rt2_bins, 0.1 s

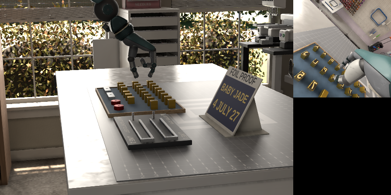R 75 -641 84, 0 0 -100, 0 -100 0, 17, tips 15 24 124, 15 69 126, 6 43 75. Base. Camera -1440 -342 348, 96 -19 -22, -20 -98 -2

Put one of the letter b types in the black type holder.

0 127 125 127 128 128 128 211 128 128 128 128 128 128 128 128 128 128 128 128
